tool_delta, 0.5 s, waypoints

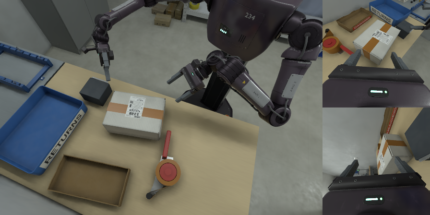R -253 652 547, 27 17 -95, -22 97 11, 110. L 61 627 426, -77 57 -28, -34 -1 94, 91. Base. Camera 834, 1 88 48, 100 -1 0

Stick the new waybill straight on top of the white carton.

R501501500500500500500 L499499501501500500519 B500500500
